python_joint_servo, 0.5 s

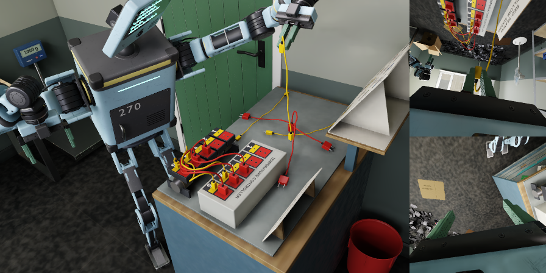R joints 137 78 -80 125 -63 115 -126, 321 -367 310, 0 0 -100, 0 100 0, 110. L joints 139 54 -78 59 131 -97 -46, 540 354 491, 26 -73 -64, 94 33 0, 14. Torso joints 450. Base. Camera 1303 -342 936, -71 36 -60, 52 85 -11
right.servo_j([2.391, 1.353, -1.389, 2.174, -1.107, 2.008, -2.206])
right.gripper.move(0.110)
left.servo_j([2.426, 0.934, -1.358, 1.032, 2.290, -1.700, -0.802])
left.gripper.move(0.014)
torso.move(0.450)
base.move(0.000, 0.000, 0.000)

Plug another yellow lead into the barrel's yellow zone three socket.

left.gripper.move(0.000)
base.move(0.000, 0.000, -0.001)
